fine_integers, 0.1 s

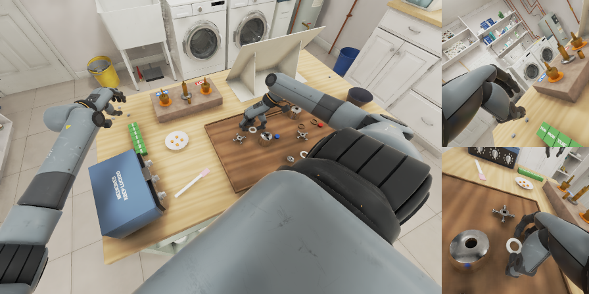R 398 -478 10, -19 11 -98, 66 75 -4, 21, tips 17 21 107, 26 71 108, 6 44 75, -13 40 67. L 744 -80 148, 33 -33 -89, -62 63 -47, 32, tips 17 -23 124, 26 -71 125, 6 -71 124, -15 -71 121. Base. Head -40 57. Camera 104 -46 634, 42 -36 -83, -65 -76 0
39788,-47812,1020,-10436,-27302,-553,2056,1704,2051,10746,2621,7122,10830,560,4393,7515,-1312,4037,6673,74440,-7950,14799,-10896,26684,-6560,3156,1712,-2271,12381,2569,-7079,12473,560,-7074,12438,-1474,-7107,12112,0,0,0,-7031,9871

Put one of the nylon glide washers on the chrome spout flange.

39731,-47815,916,-10459,-27323,-495,2093,1711,2083,10759,2582,7164,10892,560,4394,7525,-1318,4036,6683,74431,-7942,14784,-10897,26686,-6565,3170,1718,-2240,12386,2551,-7088,12470,560,-7007,12462,-1509,-7097,12117,-4,-1,-2,-7028,9867
